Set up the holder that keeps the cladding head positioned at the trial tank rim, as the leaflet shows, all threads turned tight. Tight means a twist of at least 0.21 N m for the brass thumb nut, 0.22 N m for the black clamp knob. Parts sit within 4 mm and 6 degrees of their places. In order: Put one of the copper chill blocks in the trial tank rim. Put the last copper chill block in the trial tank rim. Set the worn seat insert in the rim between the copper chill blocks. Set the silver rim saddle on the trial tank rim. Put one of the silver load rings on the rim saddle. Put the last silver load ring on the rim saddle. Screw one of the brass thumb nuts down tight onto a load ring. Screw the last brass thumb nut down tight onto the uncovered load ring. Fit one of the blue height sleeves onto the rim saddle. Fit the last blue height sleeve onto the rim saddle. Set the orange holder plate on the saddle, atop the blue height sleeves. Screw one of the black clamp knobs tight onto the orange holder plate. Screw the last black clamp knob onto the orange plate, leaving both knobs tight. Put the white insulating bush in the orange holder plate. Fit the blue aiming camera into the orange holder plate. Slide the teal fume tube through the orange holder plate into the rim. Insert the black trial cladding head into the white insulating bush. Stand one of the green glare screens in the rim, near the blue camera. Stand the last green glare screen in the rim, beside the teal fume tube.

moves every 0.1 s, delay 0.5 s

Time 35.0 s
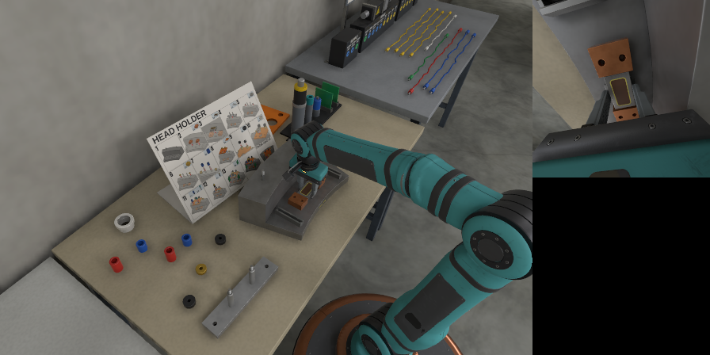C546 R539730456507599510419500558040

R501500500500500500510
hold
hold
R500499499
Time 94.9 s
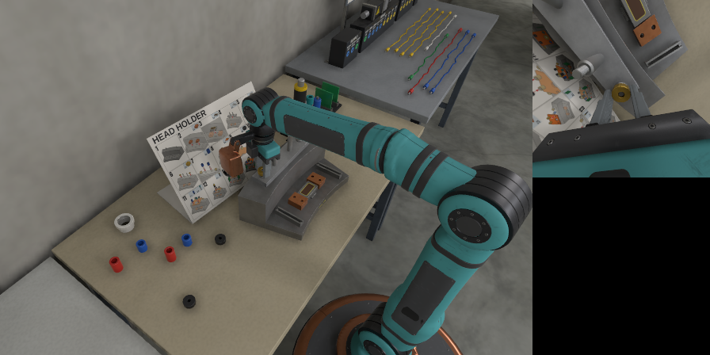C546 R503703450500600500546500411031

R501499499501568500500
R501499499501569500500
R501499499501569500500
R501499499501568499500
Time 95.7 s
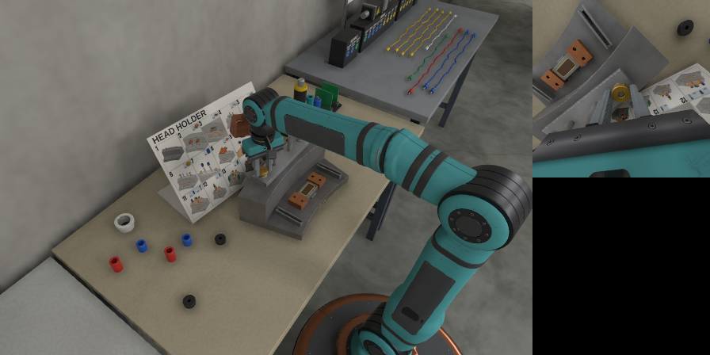C546 R503703450500600500408500461031

R501499499500569499500
R500499499500569500500
R500499499500569500500
R500499499500568500500
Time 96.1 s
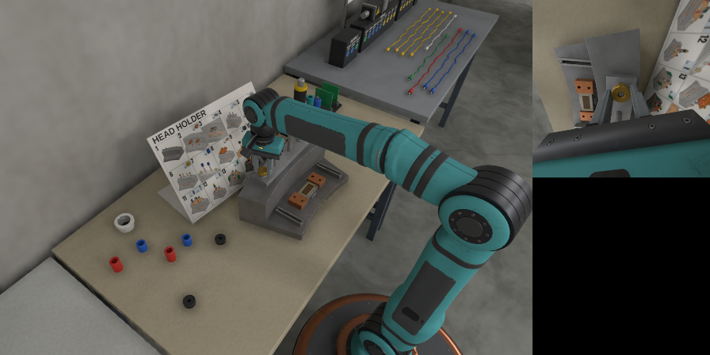C546 R503703450500600500409500541031

R500499499500568500500
R500499499500564500500
R500499499500546500500
hold
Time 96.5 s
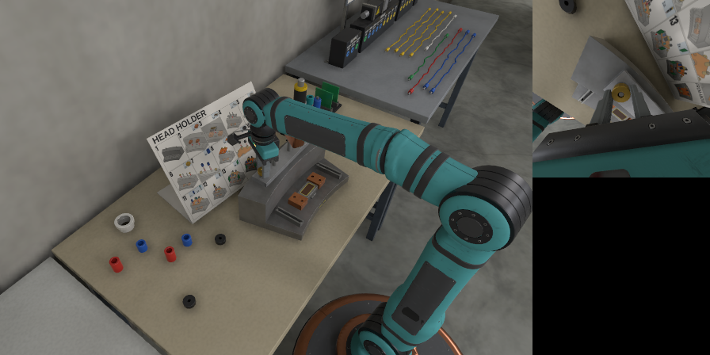C546 R503703450500600500468500595031

hold
hold
hold
R500499499500500500510
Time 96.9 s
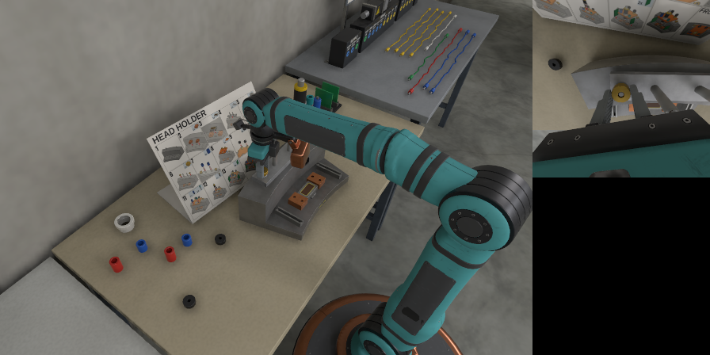C546 R503704450500600500545500589031

hold
hold
R501499500
R501499500500496500500
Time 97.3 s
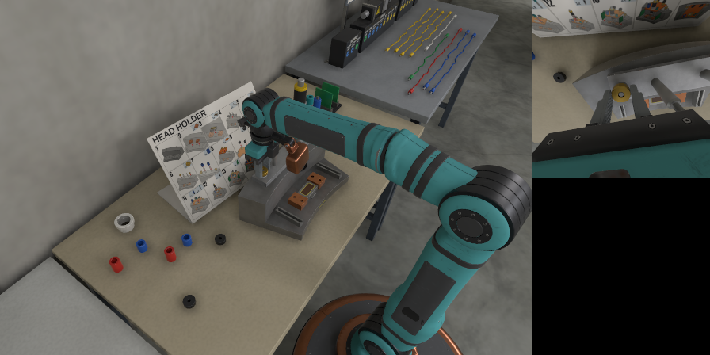C546 R503704450500600500556500583031

R501499500500477500500
R501499499500454500500
R501499499500438500500
R501499499500432500500
R501499499500431500500
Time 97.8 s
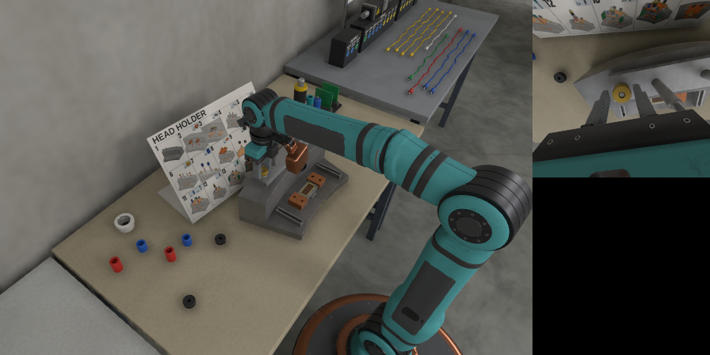C546 R502704450500600500556500583041

R501499499500430500500
R501499499500430500500
R501499499500430500500
R501499499500431500500
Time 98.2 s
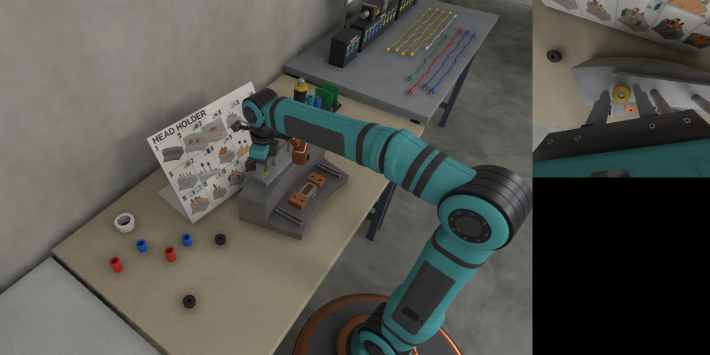C546 R503704450500600500516500599041

R501498500500431501500
R501498500500431501500
R501498500500430501500
R501499499500430500500
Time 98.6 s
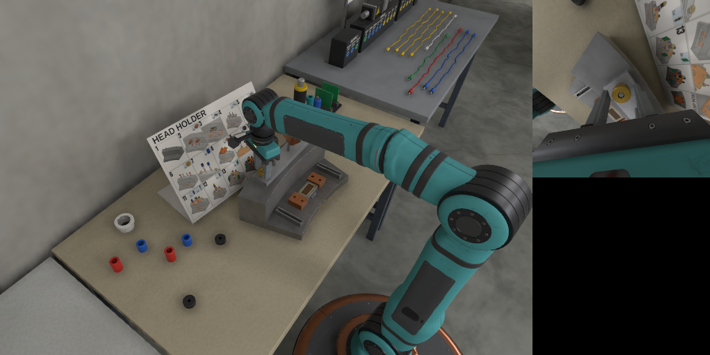C546 R503704450501600500438500578041

R501499499500430500500
R501499499500431500500
R501499499500431500500
R501499499500431500500
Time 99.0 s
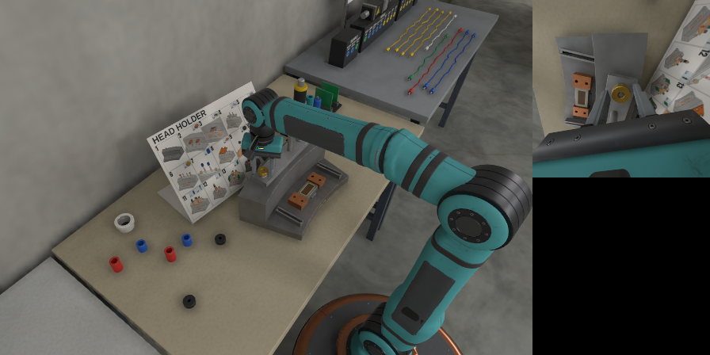C546 R503704450500600500400500506041

R501499500499430500500
R501499500499430500500
R501499500499430500500
R501499499499431500500
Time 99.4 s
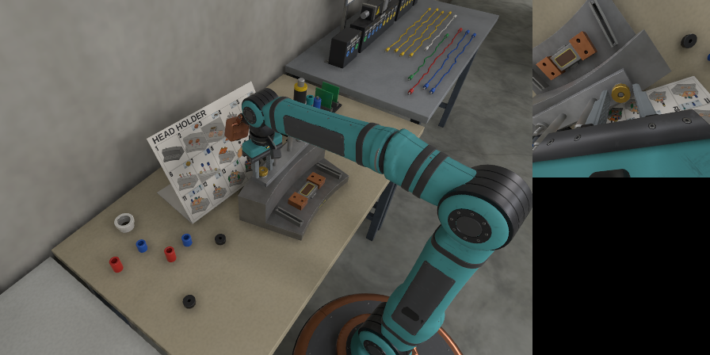C546 R503704450501600500429501430041

R501499499499431500500
R501499499500431500500
R501499500500432500500
R501498499500442500500
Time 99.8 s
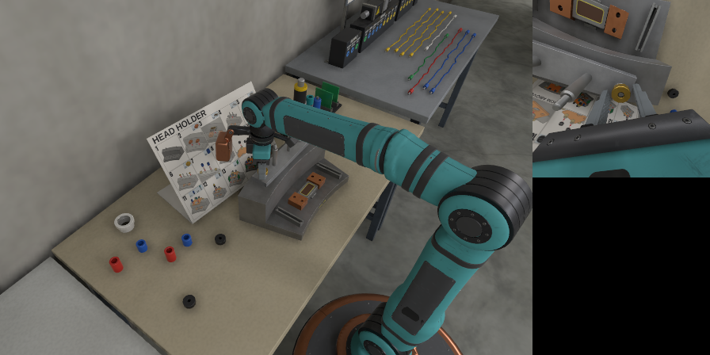C546 R503704450501600500505500400041

R500498500499455500500
R500498499499473500500
R501499500500487500460
R501499499
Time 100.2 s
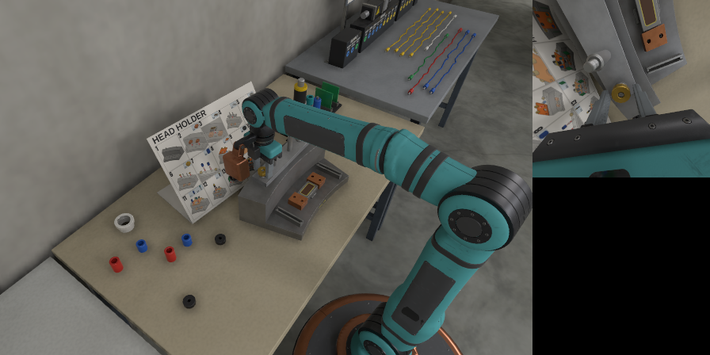C546 R503704450500600500577500436041

hold
hold
R501499499500504500500
R501499499500524500500
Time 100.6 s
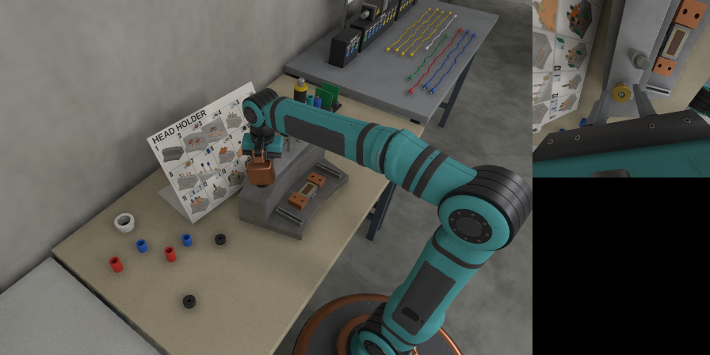C546 R503704450500600500600500490041

R501499499500546500500
R501499499500562500500
R501499499500567500500
R501499499500568500500
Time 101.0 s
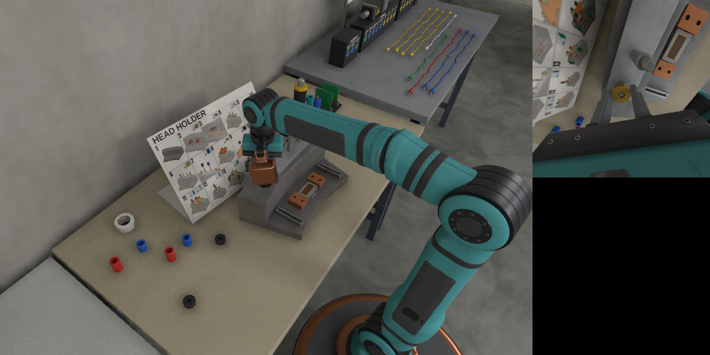C546 R503704450500600500600500494031

R501499499500569500500
R501499499500569500500
R501499499500570500500
R501499499500569500500
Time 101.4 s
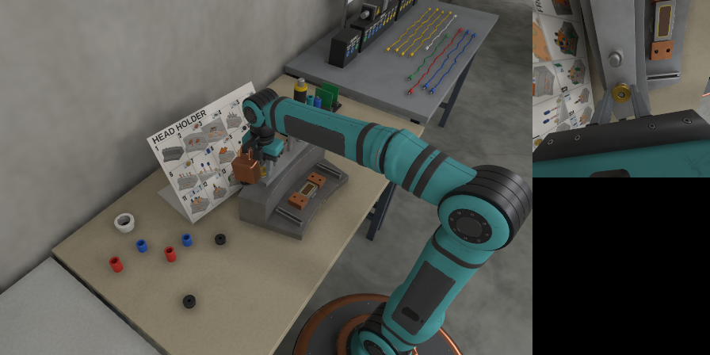C546 R503704450500600500583500444031

R501499499501569500500
R501499499501569500500
R501499499501570500500
R501499499500570500500
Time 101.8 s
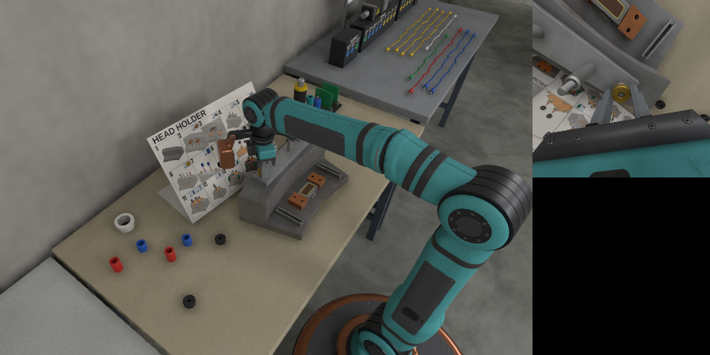C546 R503704450500600500514500401031

R501499499500569500500
R501499499500569500500
R501499499500569500500
R501499499500570499500
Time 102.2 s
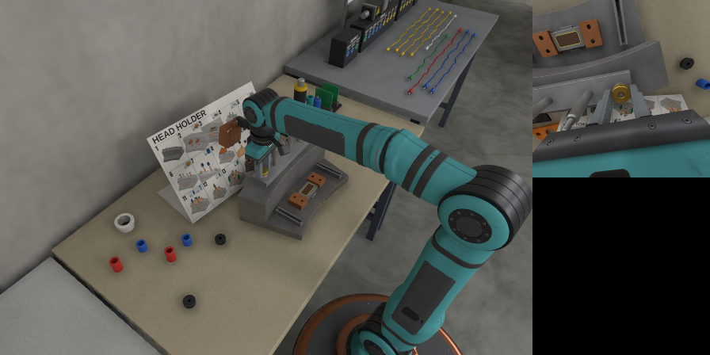C546 R503704450500600500436500423031

R501499499500571499500
R501499500500572499500
R501499500500567500500
R501499499500547500500
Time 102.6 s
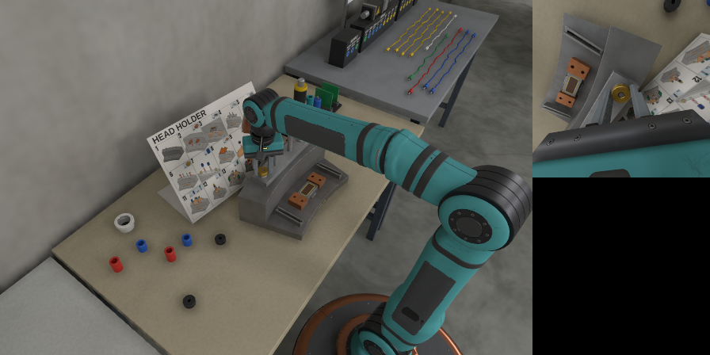C546 R503704450499600500400499495031

R501499499500525500500
hold
R501499499500503500500
hold
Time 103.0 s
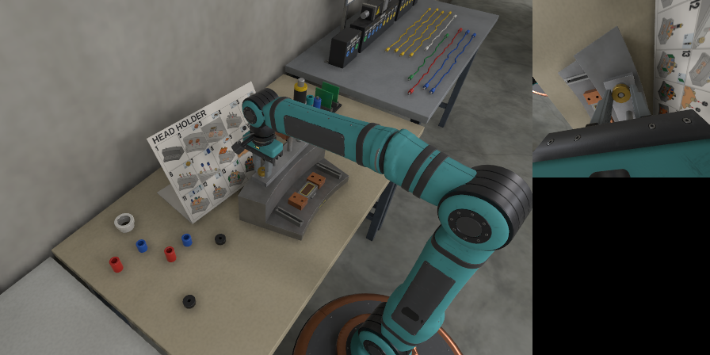C546 R503704450500600500429500570032

hold
hold
R501499499500511500500
R501499499500519500500
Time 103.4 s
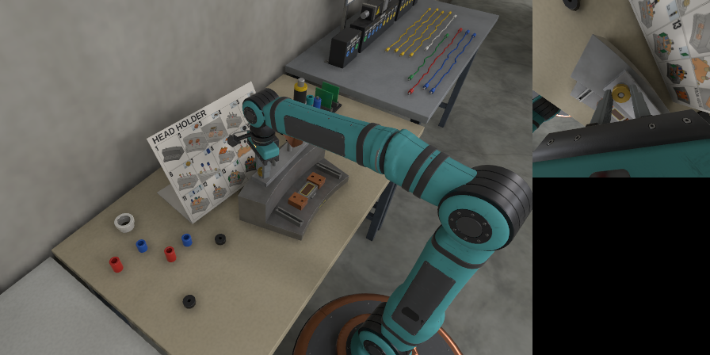C546 R503704450500600500454500589031

R501499499500518500500
R501499499500512500500
hold
hold
hold
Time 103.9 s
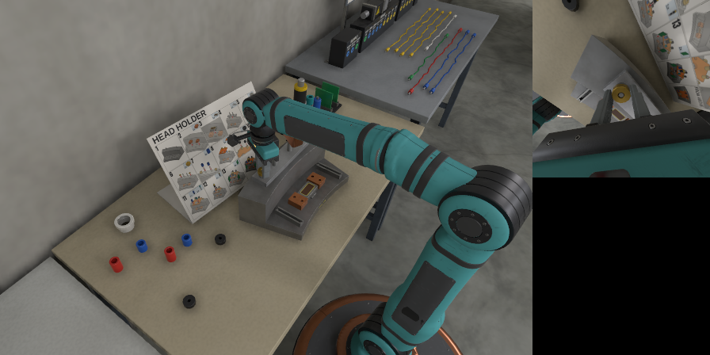C546 R503704450500600500457500590031

R501499499500502500511
hold
hold
hold
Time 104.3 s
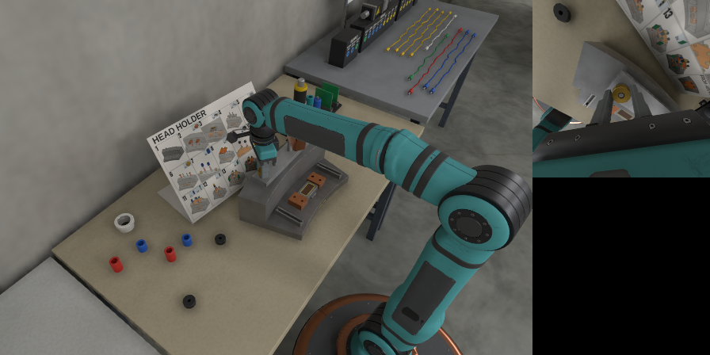C546 R502704450500600500470500595031

R501497500500500500500
R501491500
R502482500
R503465502
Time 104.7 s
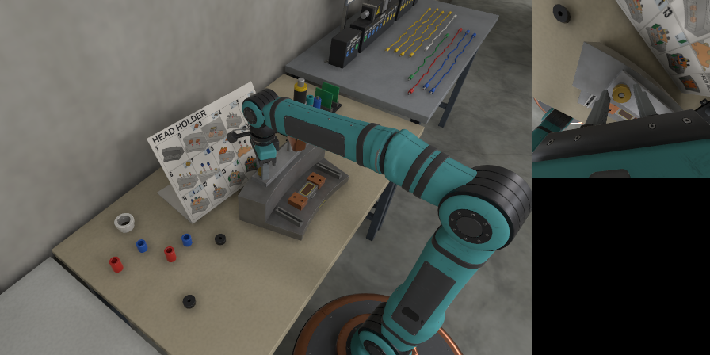C546 R503704450500600500471500596042

R506450505500499500500
R511440514500497500500
R519439524500495500500
R528452538500493500500
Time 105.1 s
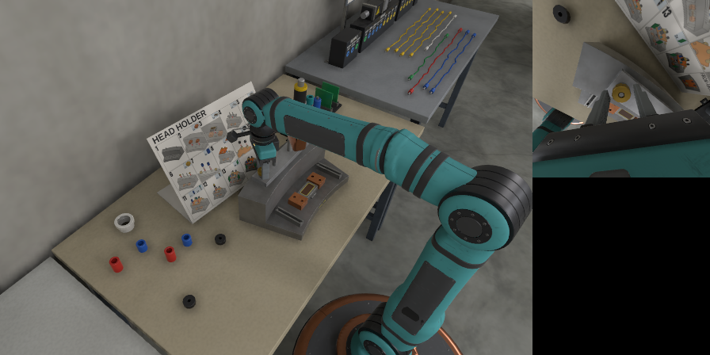C546 R503703450500600500472500596042

R537470550500491500503
R543493559500490500500
R546510563500489500500
R547523564500488499500
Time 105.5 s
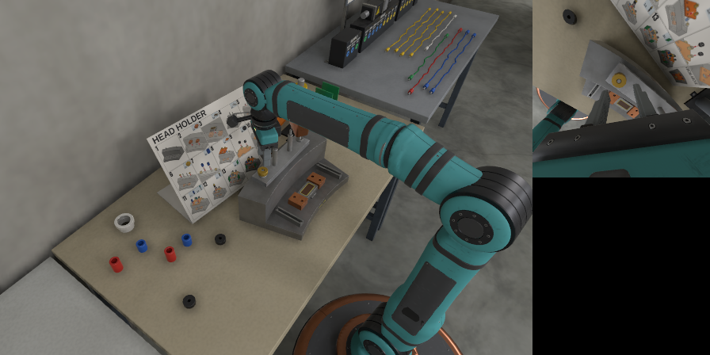C546 R504689452500600500471500596042

R547530564501488499503
R547533563501489499500
R546534562501489500500
R546534562501489500500
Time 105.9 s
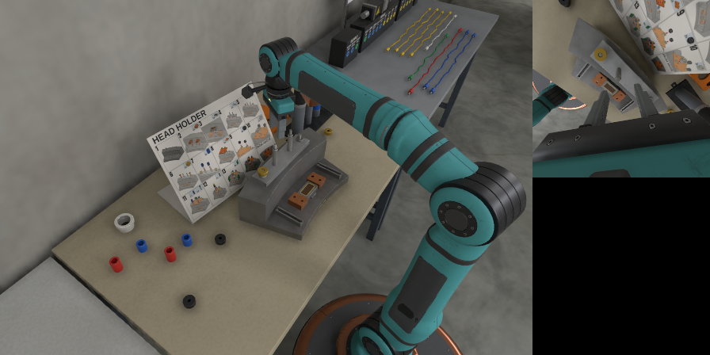C546 R515676467500600500461500592045

R546534563501488500500
R546535563501488499500
R546537562501489499500
R544540560501489499500
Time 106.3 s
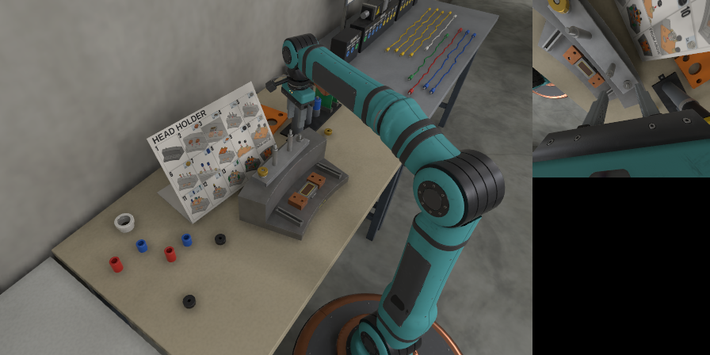C546 R530685489500600499449500586048

R543544558501490500500
R539550553501490500500
R535555547501492500500
R526555535501494499500
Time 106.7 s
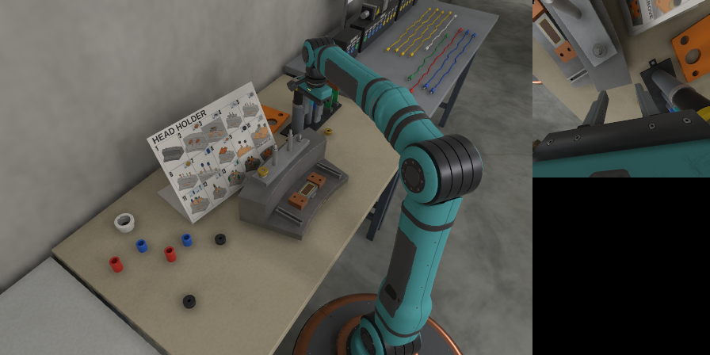C546 R546697511500600499438500578048

R518550523501496499500
R509539512
R504527504
R501514501
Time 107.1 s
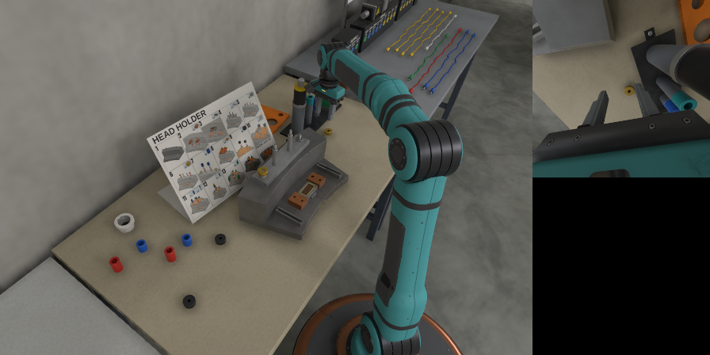C546 R560712531500600499428500570048

hold
R500501499
R500500499
hold
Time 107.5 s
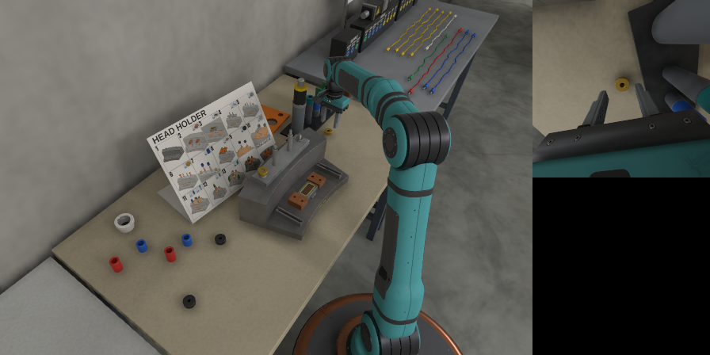C546 R567729541500600500424500565048

hold
hold
hold
R499499499
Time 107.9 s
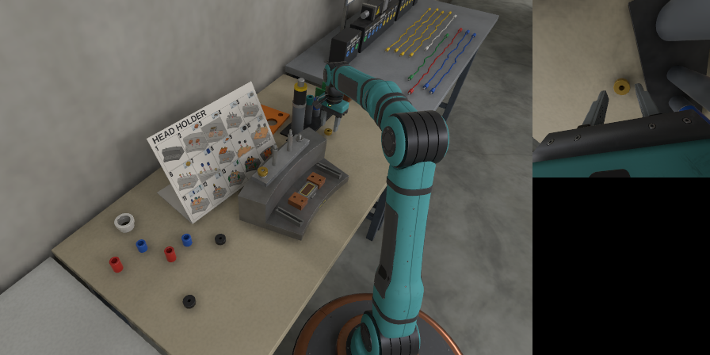C546 R568733541500600500424500565048

hold
R499498499
R499498499
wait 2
R500502499
R500506499500499501500
R500511500
R500513500
R500512499
R500509499
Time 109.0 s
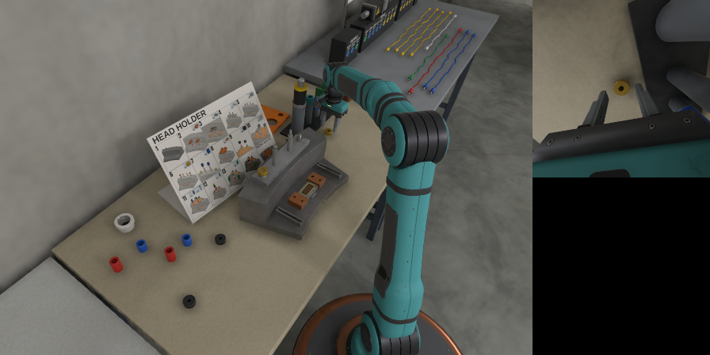C546 R567733541500600500424500565048

hold
R500501499500500500460
R500499499500500500460
R500499499500500500460
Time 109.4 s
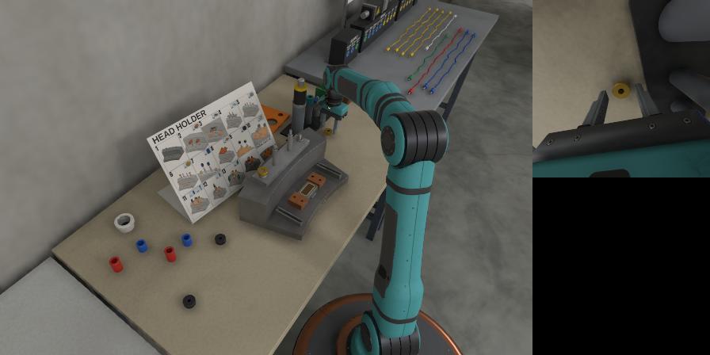C546 R567737542500600500424500565048

R500499499500500500490
R500497499500501500490
R500491499500501500490
R500482499
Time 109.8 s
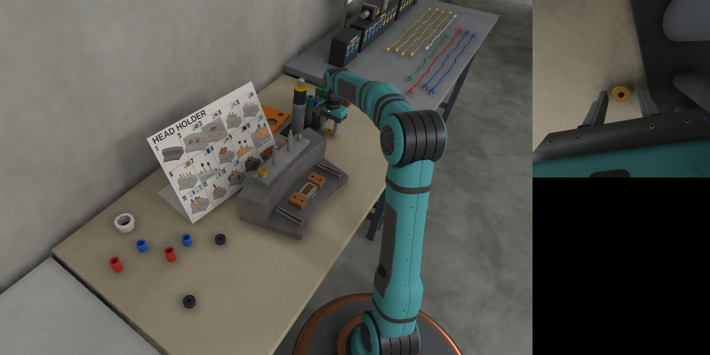C546 R567739542500600500424500565047

R500464499500499500500
R499447498
R497431496500496500500
R495422493500492500500
R491420487500484500500
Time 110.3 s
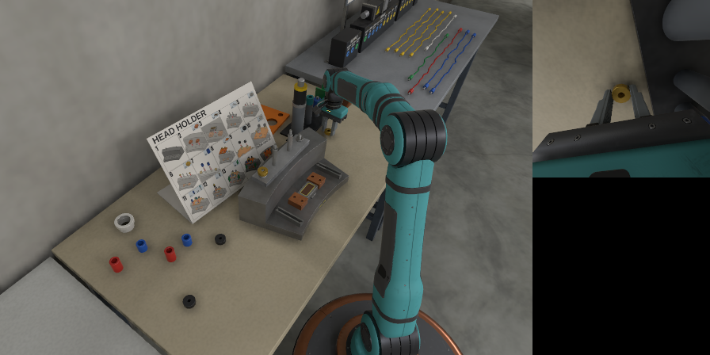C546 R568739542499600500424500565031

R487424480500476500500
R481436471500466500500
R477451465500458500500
R474469462500453500500
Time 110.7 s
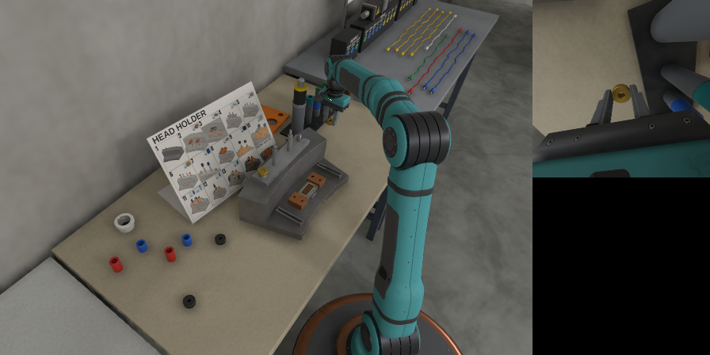C546 R567724541499600500423500564030

R473482461500451500500
R473491460500451500500
R473495459500451501500
R473497459500451501500
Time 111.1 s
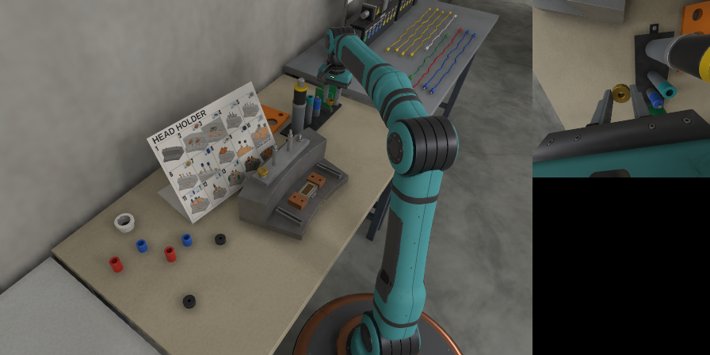C546 R563698536500600500409500542030

R472497460500450501500
R473499460499450500500
R473499460499451500500
R474502461499452500500
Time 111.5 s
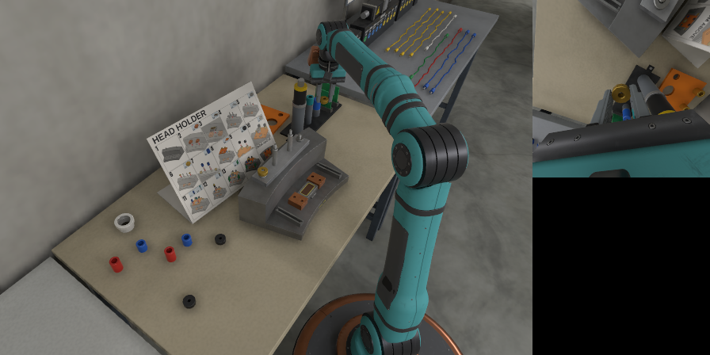C546 R554690523500600500401500486030

R476504463500455501500
R479509469500462501500
R484513475500470501500
R490516484499481500500
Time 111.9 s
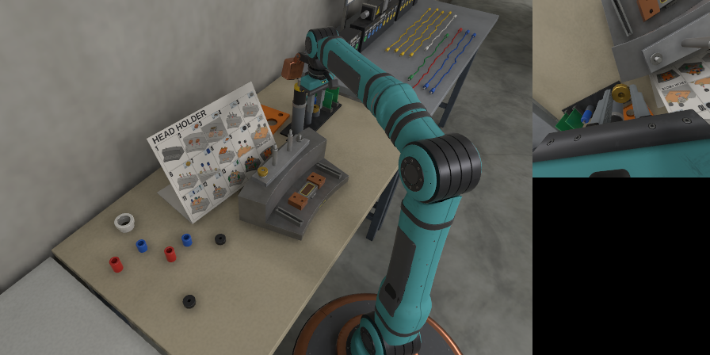C546 R545689509500600500426500432030

R495515491499490500500
R498510496
hold
hold
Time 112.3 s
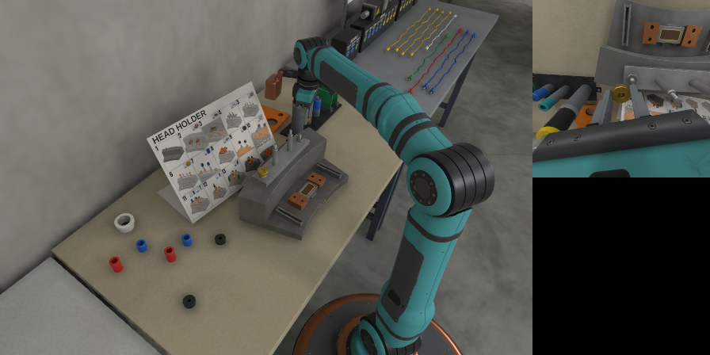C546 R536691496500600500472500404030

hold
hold
hold
R501499499
